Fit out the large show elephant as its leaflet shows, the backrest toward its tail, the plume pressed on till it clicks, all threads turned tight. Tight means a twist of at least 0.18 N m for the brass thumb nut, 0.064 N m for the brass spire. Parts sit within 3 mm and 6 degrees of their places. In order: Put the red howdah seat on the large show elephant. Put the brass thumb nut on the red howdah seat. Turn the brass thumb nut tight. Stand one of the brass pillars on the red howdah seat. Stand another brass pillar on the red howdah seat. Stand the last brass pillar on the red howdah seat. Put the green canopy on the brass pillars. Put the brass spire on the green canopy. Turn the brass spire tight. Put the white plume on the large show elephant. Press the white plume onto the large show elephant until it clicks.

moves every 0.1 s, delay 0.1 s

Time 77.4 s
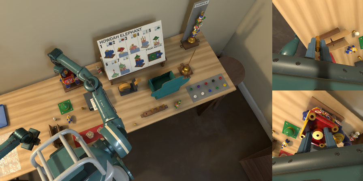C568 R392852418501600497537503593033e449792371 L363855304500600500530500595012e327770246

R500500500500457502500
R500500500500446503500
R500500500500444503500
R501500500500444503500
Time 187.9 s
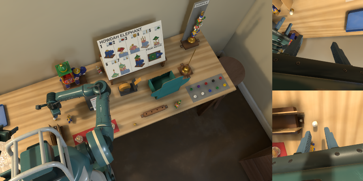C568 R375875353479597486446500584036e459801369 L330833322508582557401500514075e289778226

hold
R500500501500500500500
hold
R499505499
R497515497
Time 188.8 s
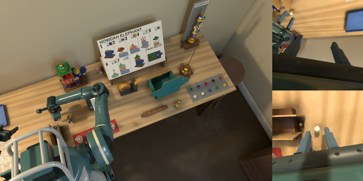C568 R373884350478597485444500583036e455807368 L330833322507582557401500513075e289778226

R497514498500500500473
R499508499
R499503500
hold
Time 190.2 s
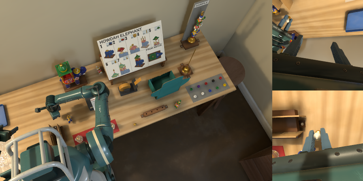C568 R374876351478597486445500584017e458803369 L330833322508582557401500513075e289778226

R523454520e528474502 Le500500500
R525456523500501500500
R526460525
R525459528500502500500
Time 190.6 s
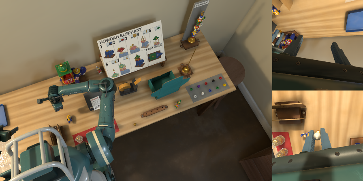C568 R383857359478597486446500584017e470792370 L330834322508582557401500513075e289779226

R526462530499502500500
R525463533499502500500
R524466536500502500500
R523468538500502499500
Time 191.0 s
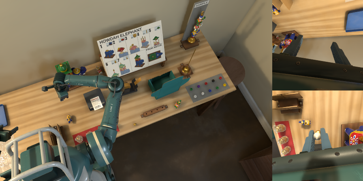C568 R393840372477596486449500586017e481786368 L330833322507582557401500513075e289778226

R521470541500502500500
R519474544500502500500
R517478547500503500500
R514482549500503500500
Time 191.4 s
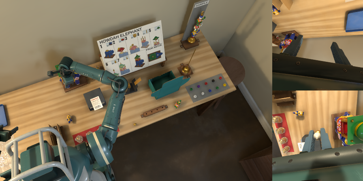C568 R402827389477596487452500587017e484783367 L330833322507582557401500513075e289778226

R511490551500503500500
R508499552
R505512549501502500500
R502524544501502500500
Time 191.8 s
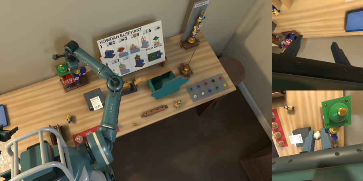C568 R408823410476596487455501589017e477781368 L330833322507582557401500513075e289778226

R501537534501502500500
R499544524501502500500
R499542514
R499532507
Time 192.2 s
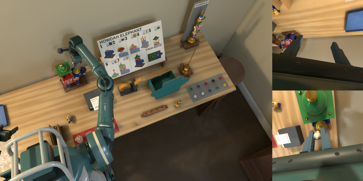C568 R409835425476596488457501590017e465787370 L330833322507582557401500513075e289778226

R500517502
R500506500
R500501500
hold
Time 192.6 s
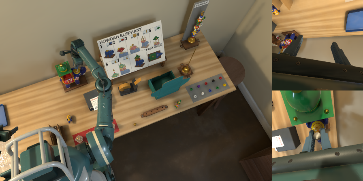C568 R409844426476596489457500590017e463791370 L330833322507582557401500513075e289778226

R499501500
R497505498
R495511496
R495514496
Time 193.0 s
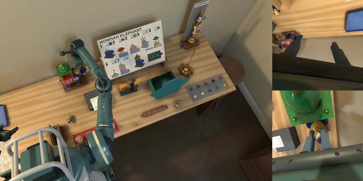C568 R408845426476596489457500590017e463792370 L330833322507582557401500513075e289778226

R496514497
R497511498
R498509499
R500507500
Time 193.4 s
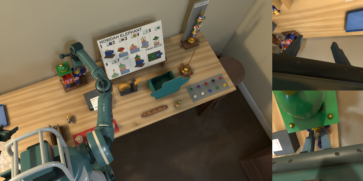C568 R406850425476596489457500590017e463794370 L330833322507582557401500513075e289778226

R500508500
R500508500
R500511500
R500514500 L500501501
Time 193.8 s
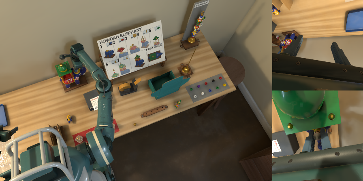C568 R406852425476596489457500590017e463795370 L330833322507582557401500513075e289778226

R500516501
hold
hold
R500509500
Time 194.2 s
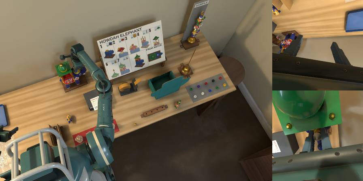C568 R406853425475596489457499590017e463796370 L330833322507582557401500513075e289778226

R500504500
R500500500
R500496500
hold
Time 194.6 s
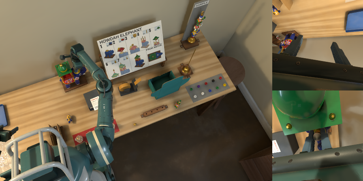C568 R406853425476596489457499590017e464795370 L330833322507582557401500513075e289779226

hold
hold
R500495500500500500513
hold
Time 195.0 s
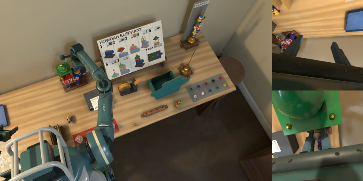C568 R406853425476597489457500590017e464795370 L330833322507582557401500513075e289778226

hold
R500501500
R501496501
R503483501
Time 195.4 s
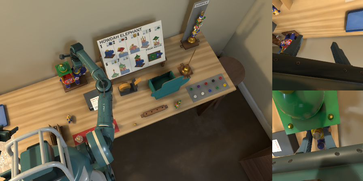C568 R406851425476596489457500590030e463795370 L330833322507582557401500513075e289778226

R504466501
R503454501
R501449500
R500446500
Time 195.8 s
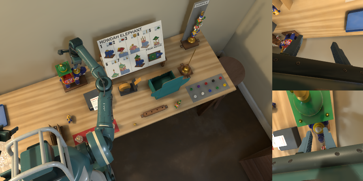C568 R407836425476596489457500590030e464789370 L330833322507582557401500513075e289778226

R500447499
R501448499
R504455496
R508465492
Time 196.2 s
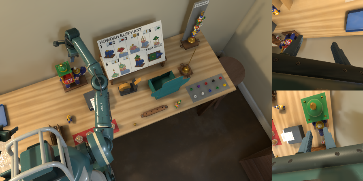C568 R408814425476596489458500591030e459778368 L330833322507582557401500513075e289778226

R517478487
R525490481e548495499
R533500474
R537507469
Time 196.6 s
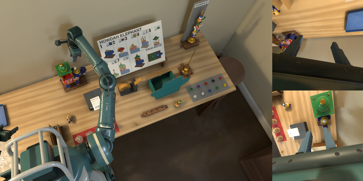C568 R415806419476597489458500591030e470773368 L330833322508582557401500513075e289778226

R535509469
R529507475
R519504483
R508502492499499499500
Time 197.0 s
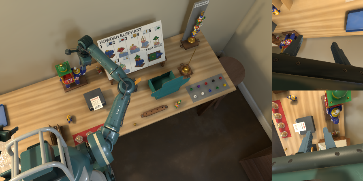C568 R429809407476596489458499591030e493776364 L330833322508582557401500513075e289779226

R502501498
hold
hold
hold
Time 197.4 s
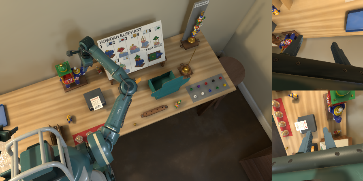C568 R430809406477597488457500590030e495777363 L330833322507582557401500513075e289778226

hold
hold
hold
hold
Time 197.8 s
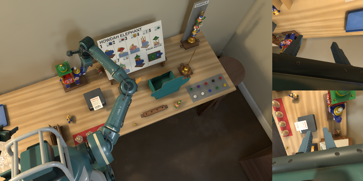C568 R430809406477597488457501590030e495777363 L330833322507582557401500513075e289778226

hold
hold
hold
hold
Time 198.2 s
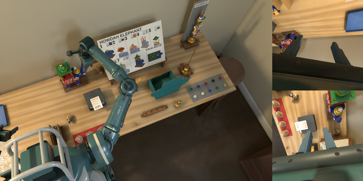C568 R430809406477597488457501590030e495777363 L330833322507582557401500513075e289778226

done
